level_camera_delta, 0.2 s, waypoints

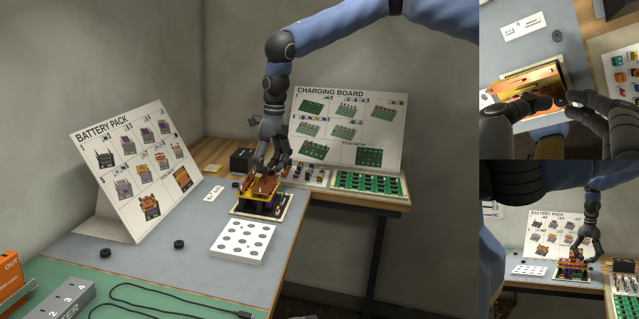R 98 433 1049, -2 100 -4, 64 5 77, 19, tips 0 -22 159, 15 20 160, -15 20 160. Base. Camera 1320, 0 35 94, 100 -1 0

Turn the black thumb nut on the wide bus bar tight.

R501500500501450502500t500500500i500500500m500500500 B500500500
